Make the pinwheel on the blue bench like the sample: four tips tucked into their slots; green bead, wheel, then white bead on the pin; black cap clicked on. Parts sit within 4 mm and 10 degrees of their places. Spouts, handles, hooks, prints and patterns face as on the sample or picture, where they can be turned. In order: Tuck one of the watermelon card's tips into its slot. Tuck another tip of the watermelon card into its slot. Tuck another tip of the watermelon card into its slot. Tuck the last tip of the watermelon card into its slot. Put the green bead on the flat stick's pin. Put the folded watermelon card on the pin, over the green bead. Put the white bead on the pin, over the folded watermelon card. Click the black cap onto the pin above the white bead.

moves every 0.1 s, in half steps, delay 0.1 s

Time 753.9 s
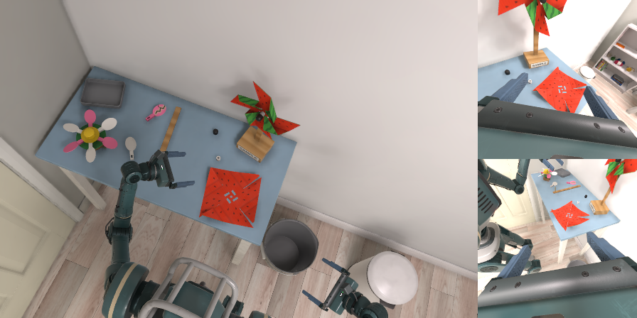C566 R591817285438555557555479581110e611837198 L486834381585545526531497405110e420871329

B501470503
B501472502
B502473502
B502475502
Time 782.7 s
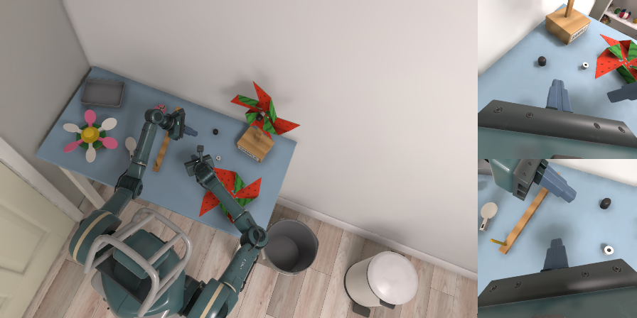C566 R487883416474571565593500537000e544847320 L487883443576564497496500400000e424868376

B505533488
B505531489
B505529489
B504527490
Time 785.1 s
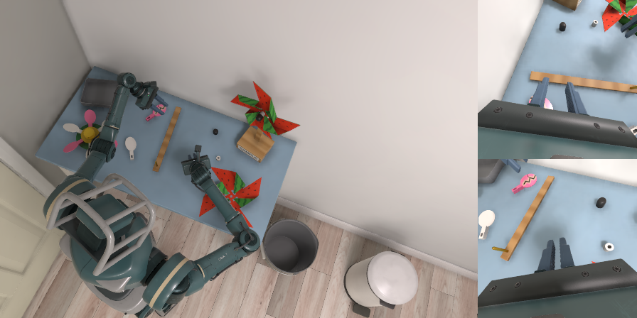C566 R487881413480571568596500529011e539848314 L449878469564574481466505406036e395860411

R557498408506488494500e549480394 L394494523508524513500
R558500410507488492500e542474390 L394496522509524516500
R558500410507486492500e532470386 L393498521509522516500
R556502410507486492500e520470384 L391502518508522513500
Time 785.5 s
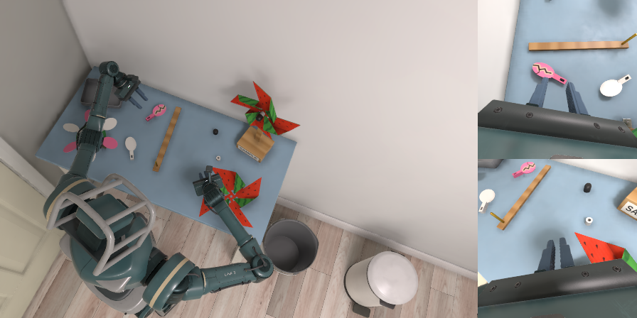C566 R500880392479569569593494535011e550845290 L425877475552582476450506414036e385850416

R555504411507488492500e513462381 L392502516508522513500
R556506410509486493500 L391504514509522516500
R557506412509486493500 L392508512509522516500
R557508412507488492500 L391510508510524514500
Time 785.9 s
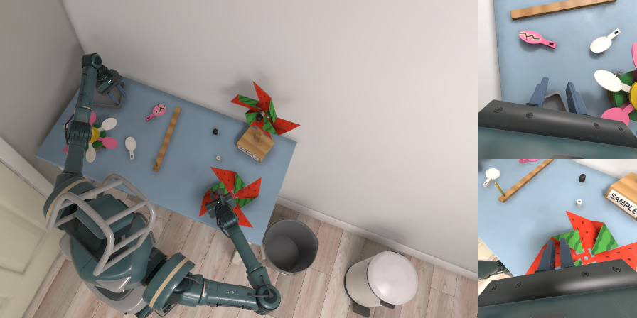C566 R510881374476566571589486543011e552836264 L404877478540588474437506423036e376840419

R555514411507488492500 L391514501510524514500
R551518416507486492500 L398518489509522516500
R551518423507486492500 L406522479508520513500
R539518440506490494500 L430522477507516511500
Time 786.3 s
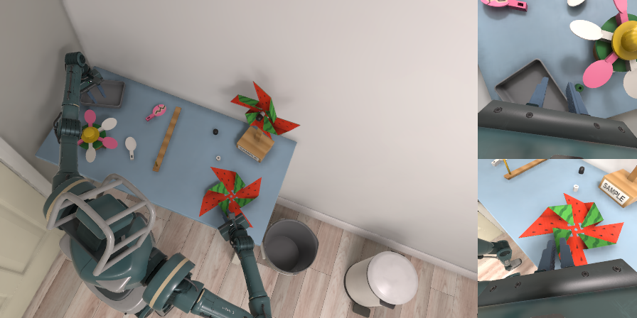C566 R522883354474563573584478549011e546826242 L380880480526593474424503435036e368837418

R528514459504492495500 L455518477506512508500e448526473
R514510478 L478512484
R505506491 L493504491499502502500
R501502498
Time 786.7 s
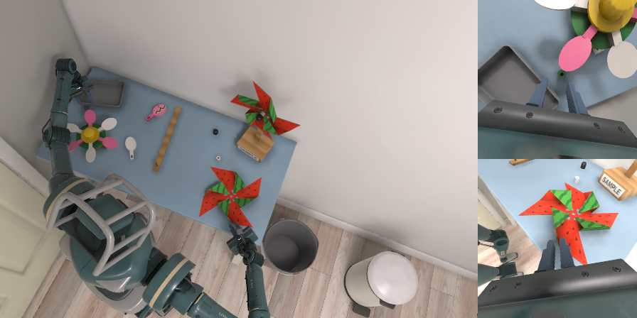C566 R530886342472562573579472554011e542822234 L365884474516596477417500445036e357843413

hold
R500500500
hold
hold
L500530487
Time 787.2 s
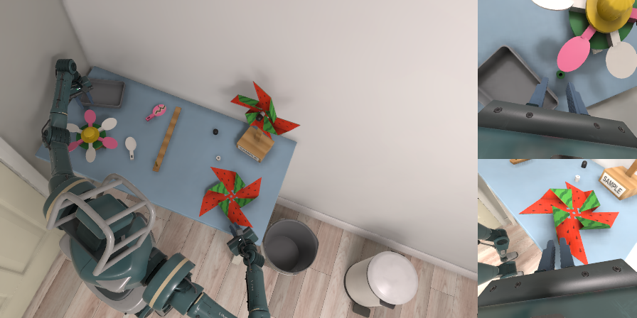C566 R530887342472562573579472554011e542822234 L365884474515596476417500445036e357843413

L501558475e465532468
L502560477
L505544485
L507528492
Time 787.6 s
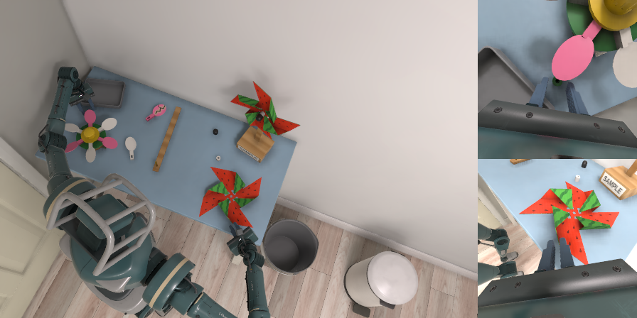C566 R530887342472562573579472554011e542822234 L365892471515596476416499445036e352848409

L503516497500500500464
L501508498
L501504498
hold
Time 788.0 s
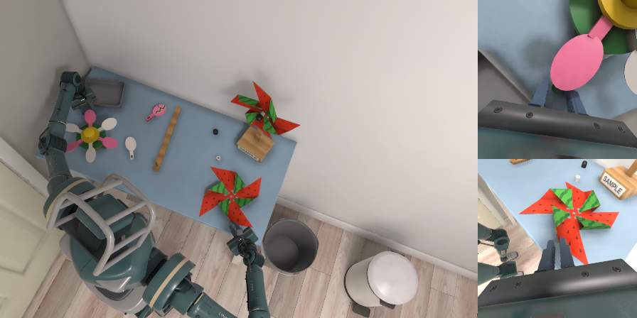C566 R530887342472562573579472554011e542822234 L367898469515596476417500445027e352851408

hold
hold
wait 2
L500468517
L500434534
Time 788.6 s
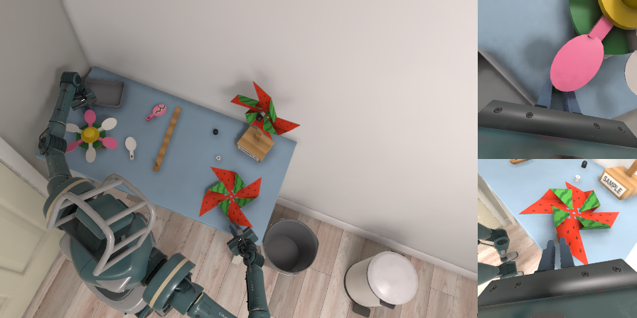C566 R530887342472562573579472554011e542822234 L367898469515596476417500445019e352851407

L512420538500494500500
L528422529500490500500
L552436504502486501500e498480506
L572452477502482501500e469500487
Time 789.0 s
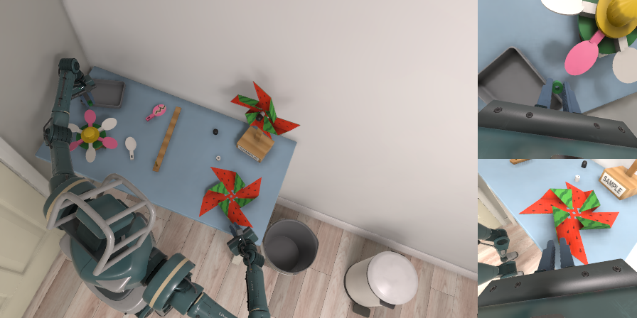C566 R530887342472562573579472554011e542822234 L370882476517596477419500442019e359841415

L580470454500480500500e460508481
L582482442498480499500e456504476
L582490436499482497500e455494477
L582494432499482497500e458484481
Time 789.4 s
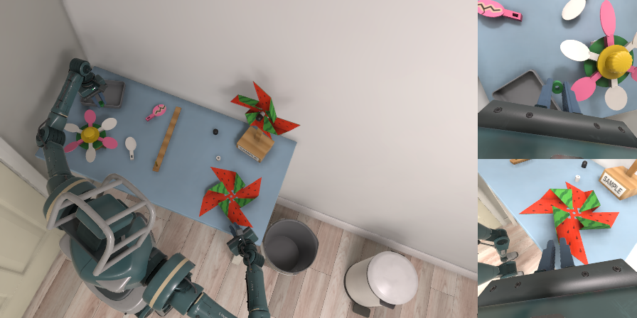C566 R530887342472562573579472554011e542822234 L384875469518596480427500432019e351841411

L579500428496480499500e466484483
L577504428496480499500
L576506425499482497500
L572506424499482497500
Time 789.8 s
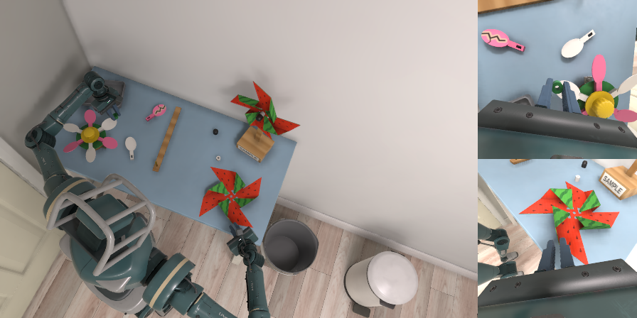C566 R530887342472562573579472554011e542822234 L403874453521596483439499421019e344839408

L570508423498480499500
L570510423498480499500
L566512422501482498500
L564512421501482498500
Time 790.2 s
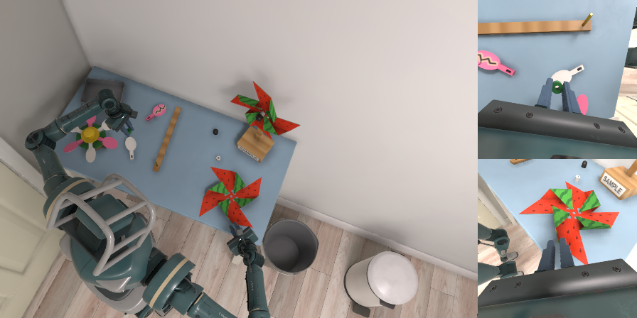C566 R530887342472562573579472554011e542822234 L419875436523596486451499413018e344842407

L563512420498482499500
L557512423498482499500
L543510439500486500500
L528508459498490499500
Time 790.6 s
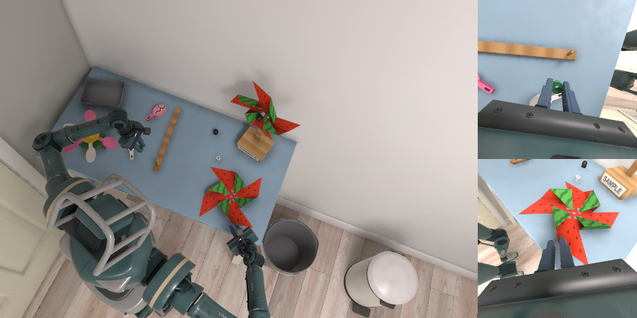C566 R530887342472562573579472554011e542822234 L432878418525596489463499407019e349848407

L514504479
L505502493
hold
hold
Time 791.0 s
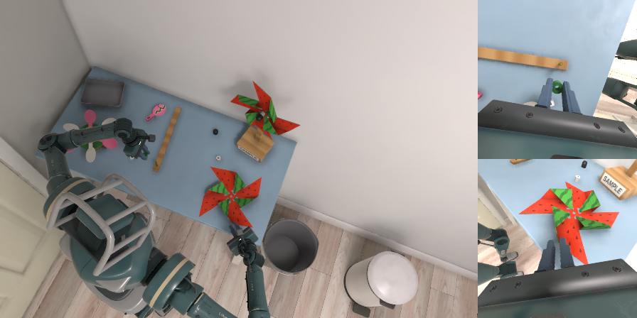C566 R530887342472562573579472554011e542822234 L436879412526596490468499405019e352850408

hold
L532504488
L561508477
L554512481
L529512491
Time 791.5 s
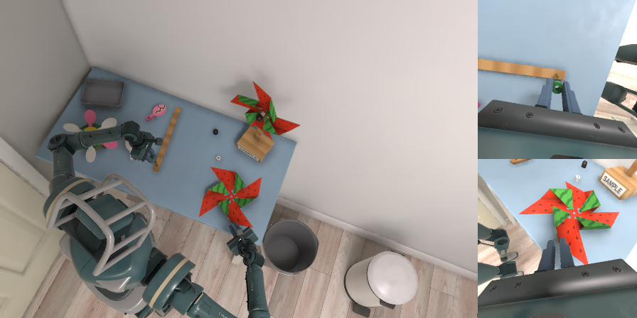C566 R530887342472562573579472554011e542822234 L444880409525596490467499405019e359854409

L510512495
L503514499
L500518500
L500518500
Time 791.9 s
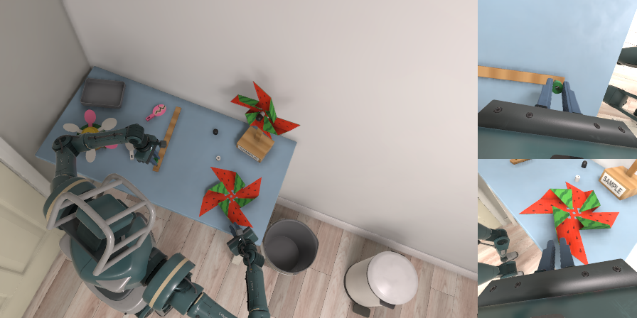C566 R530887342472562573579472554011e542822234 L447884408526596490468499405019e362856409

L500512500
hold
hold
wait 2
R491516520 L497518501
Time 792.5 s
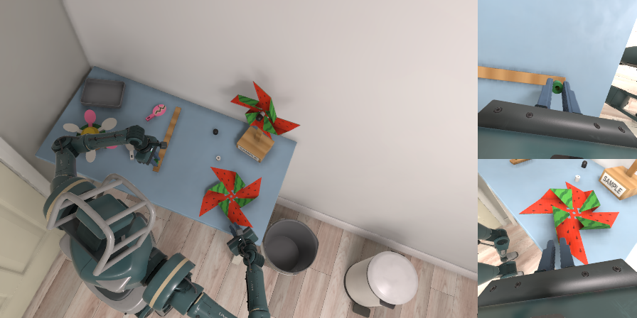C566 R530887342472562573579472554011e542822234 L447886408526596490468499405019e362857409

R480532537 L497536501
R481536540 L500544500
R486528533500502500500 L500540500
R490518522 L500528500
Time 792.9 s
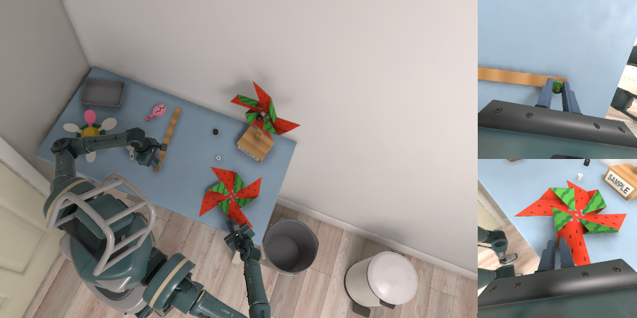C566 R527892348471562573579472555011e545827240 L446892408526596490468499405019e360859407

R496510511 L500512500
R498504506 L500504500
R499502502
hold
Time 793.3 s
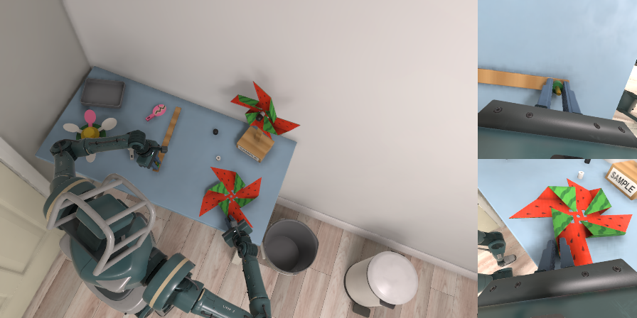C566 R526895351472562573580473554011e547830244 L446896408526596490468499405019e360860406

R500500500500500500489 L500500500500498500518
R500500500
hold
hold
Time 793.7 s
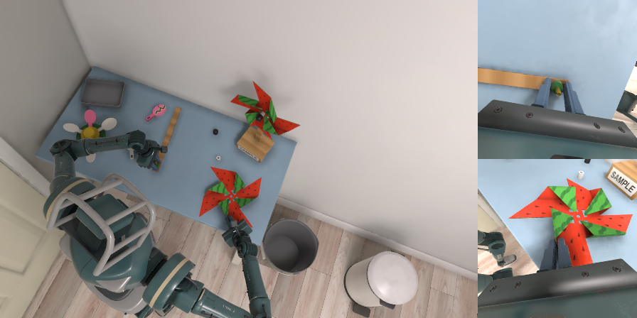C566 R526895351472562573580473554002e547830244 L446896408526596490468499405030e360860406

hold
hold
R481470510500492500500 L495466502
R460440522500484500500 L487432506
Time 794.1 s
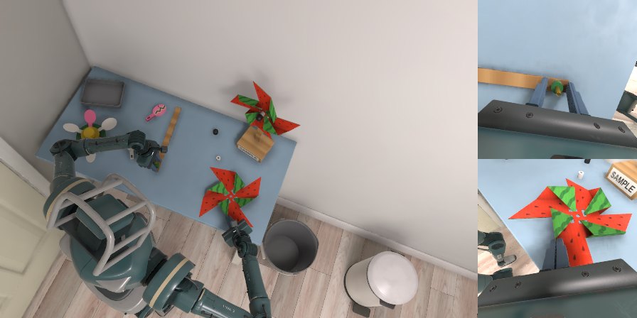C566 R526895352471562573579473554001e547830244 L446895408526596490468498405037e360860406

R442436532500478500500 L474424520e485460518
R429446538500476500500e518504551 L461432537
R421456544500474500500e520512562 L449446554500494500500
R418464545500474500500e519518573 L443460564500486500500
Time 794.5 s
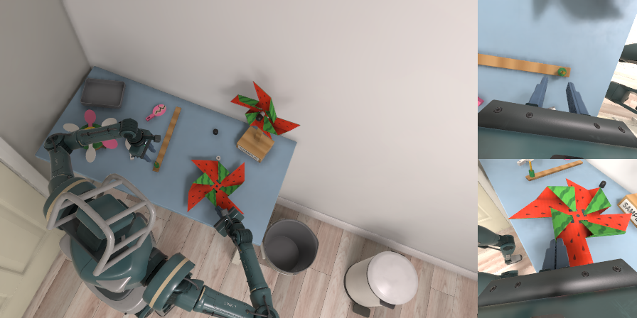C566 R512881360459562567569473567001e550830250 L440879414526596490469499405037e356852409

R414474545500474500500 L440468568499480502500
R415480546500474500500 L440474568500476500500
R415486546500474500500 L439480569500476500500
R413492547500474500500 L438482571500476500500
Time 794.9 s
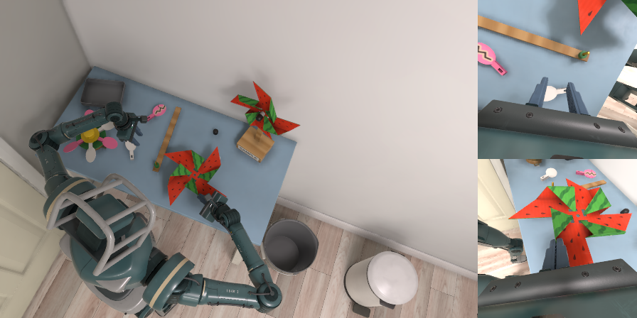C566 R493876370446562557554473580001e553835269 L426872430527596495485499401037e346844407

R413498547502474501500 L438484573500476500500
R414502545502476501500e481516601 L438488573500478500500
R414508545500476500500e472516602 L438494571500488500500
R418510545500476500500e466516596 L440498568502496501500
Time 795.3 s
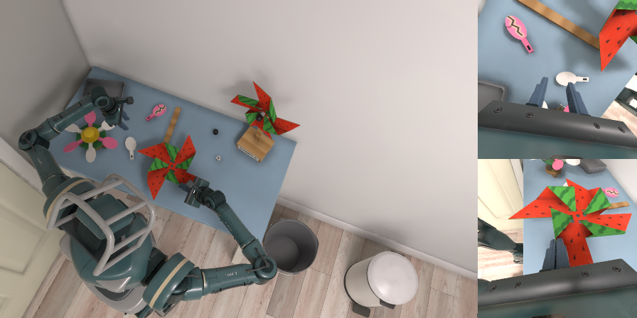C566 R476876380437562547539473588001e551840292 L415869444528596498500498400037e339838405

R437510535500480500500 L457502548
R458506521500488500500 L479506524
R481504510502494501500 L493504508
R495502502
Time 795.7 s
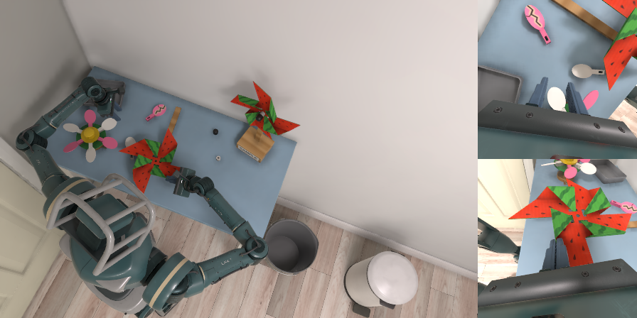C566 R461878388431562537525473593001e545842308 L405870455528596499502499400037e338836404

hold
hold
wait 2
R499504502500502500500
R499508502499504502500
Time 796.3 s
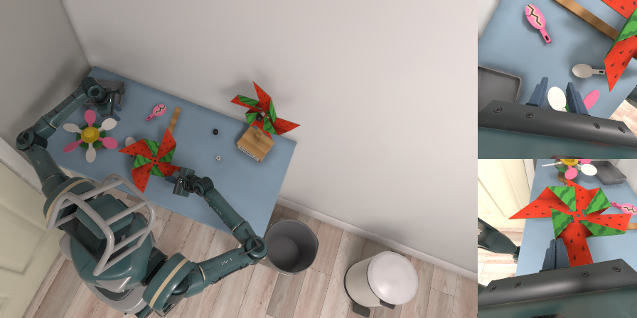C566 R461878388431562537525473593001e544843309 L405870455528596500502499400037e338836404

R499512502
R500514500
R500516500
R500518500
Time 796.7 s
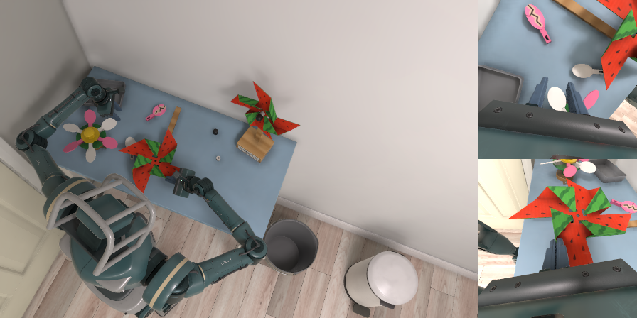C566 R461880389431561538527473592001e544844309 L405870455528596500502499400037e338836404

R500512500
hold
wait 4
R500498500
hold
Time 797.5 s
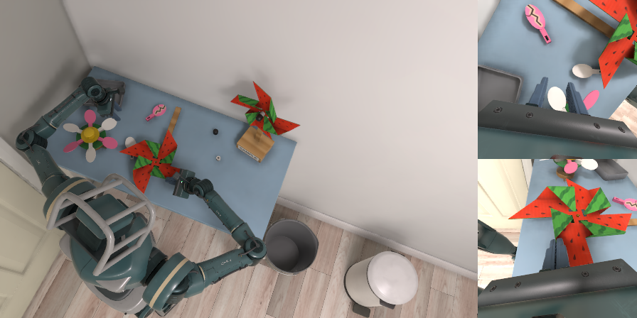C566 R461883389431561538527473592001e543846308 L405870455528596500502499400037e338836404

hold
hold
R500520500
R500538500
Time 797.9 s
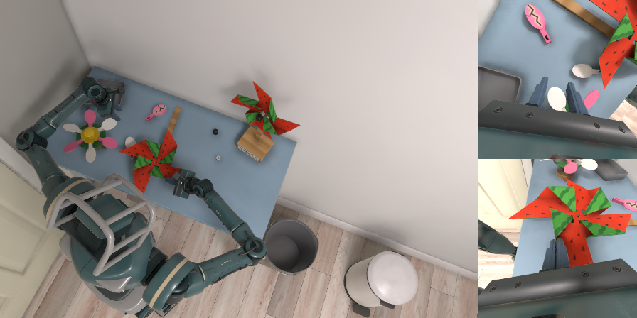C566 R461883389431561538527473592001e543846308 L405870455528596500502499400037e338836404

R500532500
R500514500500500500512
R500504500
R500502500
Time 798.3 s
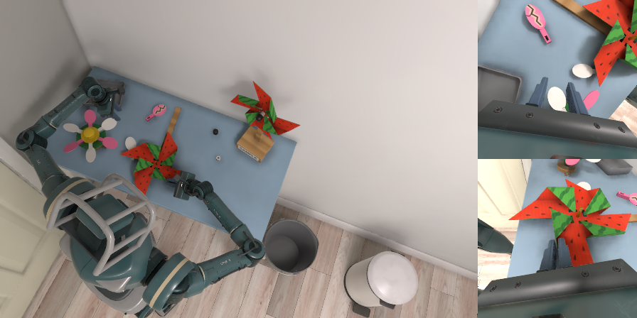C566 R461889389431561538527473592011e542849308 L405870455528596500502499400037e338836404

hold
hold
hold
R515470486
R533442480498502499524
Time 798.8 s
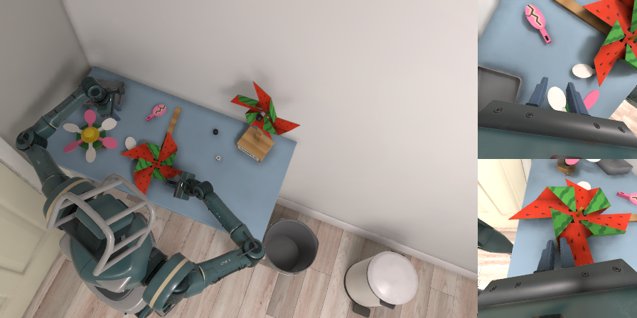C566 R461888388431561538527473593012e542849308 L405870455528596500502499400037e338836404

R555450507495514502500
R570472542493524508500
R582488557490530509500
R588496557488532509500
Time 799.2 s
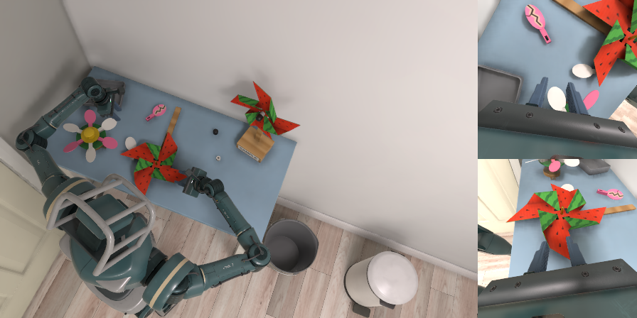C566 R472879390433561543537477590035e547844303 L405870455528596500502499400037e338836404

R591500554490534509500e506488496
R590506551490534509500e503492497
R591512548491532507500
R592516546491532507500
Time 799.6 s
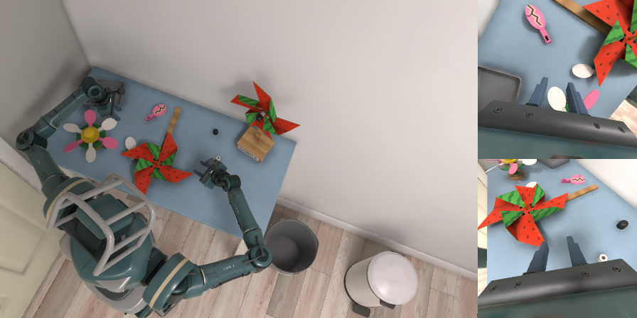C566 R493879402441560554560487579036e547842302 L405870455528596500502499400037e338836404

R593524542488532509500
R589528536490532509500
R568526524494524506500
R544520514495516502500
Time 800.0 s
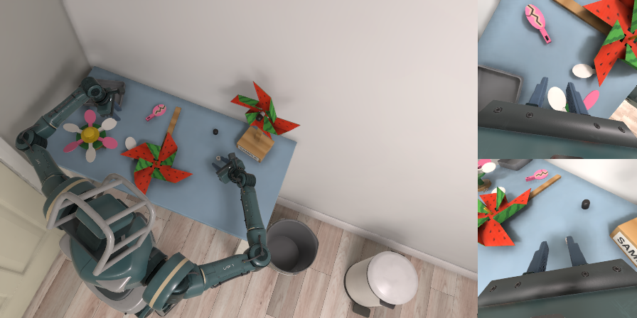C566 R516884411452561563579499561036e547844303 L405870455528596500502499400037e338836404

R521512507
R508504503500504500500
hold
hold
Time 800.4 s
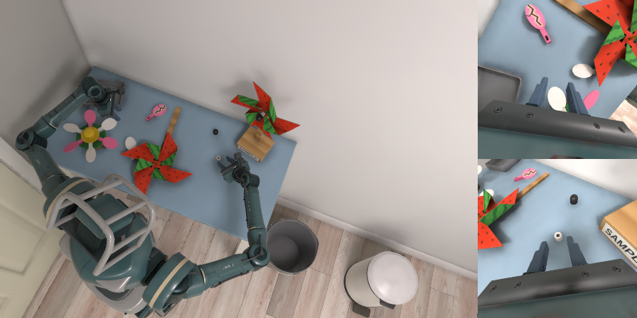C566 R520886413455561565583501556036e546844303 L405870455528596500502499400037e338836404

hold
R487518519
R475534535
R472536537
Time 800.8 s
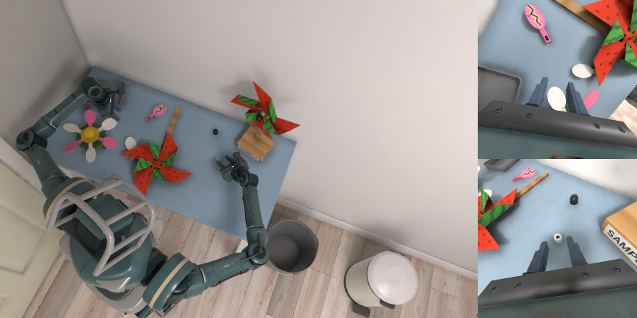C566 R518889415455561565582501557036e545845305 L405870455528596500502499400037e338836404

R479528529
R487518519
R493512512500500500463 L500500500
R498506506
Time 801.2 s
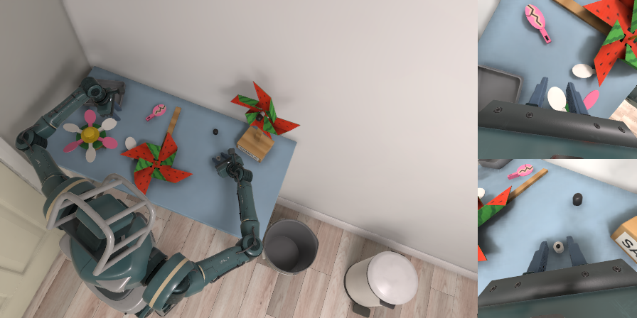C566 R514895421455561565582501557036e540848312 L405870455528596500502499400037e338836404

R497502501
hold
hold
hold
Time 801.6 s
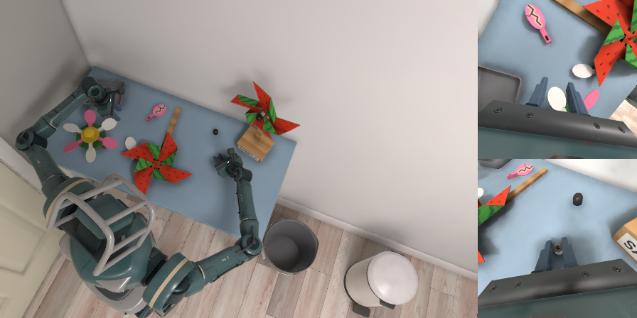C566 R514895422455561565582501557018e540849313 L405870455528596500502499400037e338836404

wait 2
R473468492
R444438484
R425434477498498499500
R412446473500492500500
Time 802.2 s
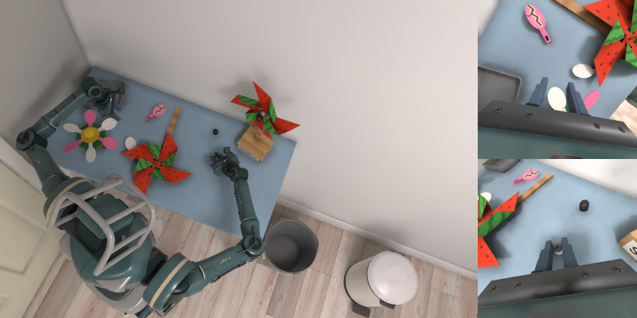C566 R507888420455561565583501556018e542845311 L405870455528596500502499400037e338836404

R404456472500482500500e505470510
R399464468500474500500e497476520
R395472467500470500500e489490524
R393480466499470502500
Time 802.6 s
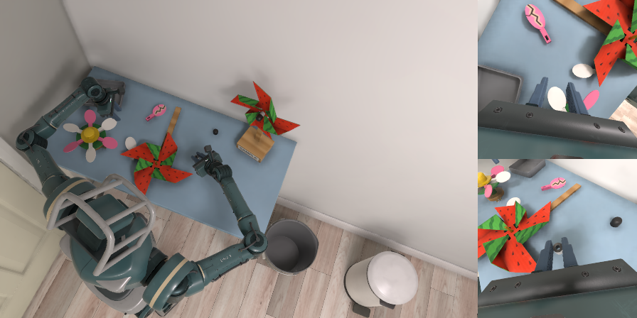C566 R486878414448562559575500566018e544838314 L405870455528596500502499400037e338836404

R391488465499470502500
R395496467500472500500
R422502474500478500500
R449504482500484500500
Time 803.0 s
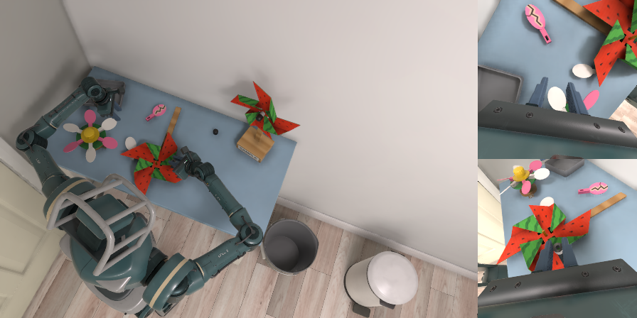C566 R465875408437561547560501580018e539838320 L405870455528596500502499400037e338836404

R476504491
R491502497
R498500499499500502500
hold
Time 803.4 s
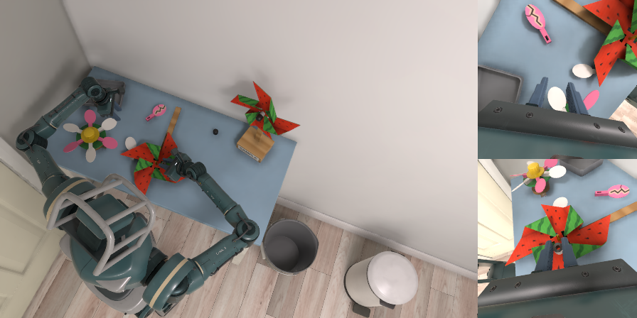C566 R455876405433561541553500585018e537839323 L405870455528596500502499400037e338836404

R502500501500500500500
hold
hold
R470506519
R444510533
